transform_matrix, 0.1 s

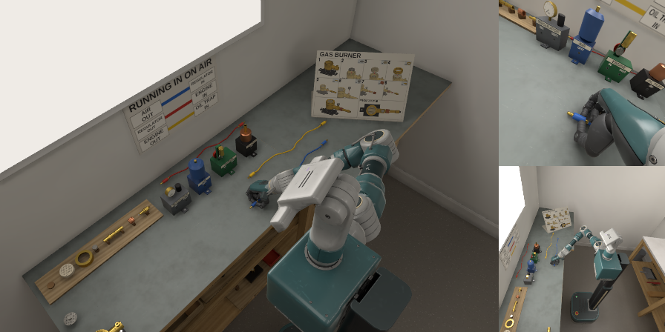R 473 -231 -5, 0 24 -97, 100 0 0, 0, tips 18 36 105, 19 56 107, 7 43 68, -10 40 60, -21 40 55. Base. Camera -106 364 1227, 46 -45 -77, -72 -69 -3
matrix: -0.001 1.000 -0.001 0.473 0.971 0.002 0.238 -0.231 0.238 0.000 -0.971 -0.005; gripper: 0.000; thumb: 0.018 0.036 0.105; index: 0.019 0.056 0.107; middle: 0.007 0.043 0.068; ring: -0.010 0.040 0.060; little: -0.021 0.040 0.055
base: 0.000 0.000 0.000

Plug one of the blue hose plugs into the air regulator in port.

matrix: -0.002 1.000 -0.002 0.473 0.971 0.002 0.239 -0.231 0.239 -0.002 -0.971 -0.003; thumb: 0.020 0.055 0.093; index: 0.023 0.037 0.094; middle: 0.007 0.043 0.065; ring: -0.010 0.041 0.058; little: -0.021 0.040 0.053
